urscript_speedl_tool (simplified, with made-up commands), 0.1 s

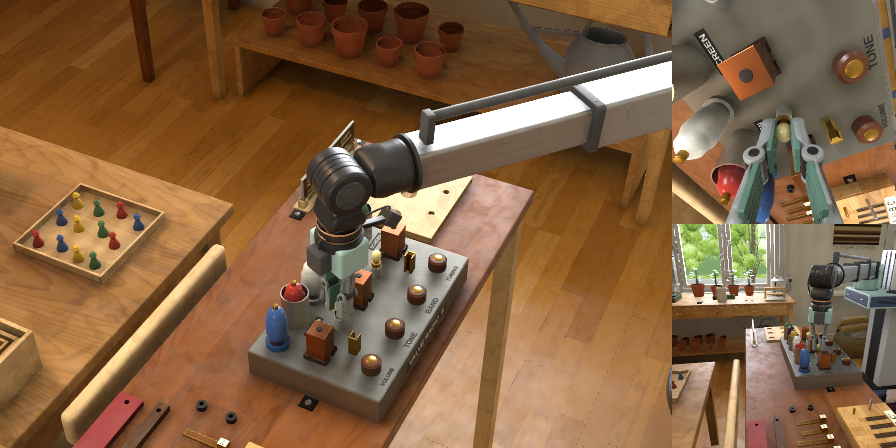R -7 1105 1105, -1 100 -1, 63 0 -77, 13. Base. Camera 1204, -1 65 76, 100 1 0

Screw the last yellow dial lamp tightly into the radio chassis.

speedl(in_tool([-0.004, 0.001, 0.000, 0.02, 0.03, -0.02]), a=5)
rq_move(191)
set_base([0.000, 0.000, 0.00])
